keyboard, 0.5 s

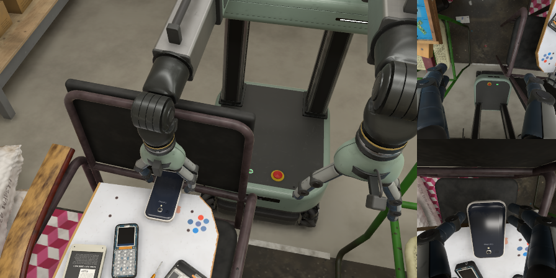R -85 729 466, 3 100 7, 98 -2 -19, 72, tips 0 -45 145, 12 44 146, -12 44 146. L 226 551 316, 0 100 0, -98 0 19, 126, tips 0 75 145, 12 -74 147, -12 -74 147. Camera 739, 0 78 63, 100 0 0

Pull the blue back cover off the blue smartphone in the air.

R> x17 thumb 0 9 0 index 0 -9 0 middle 0 -9 0
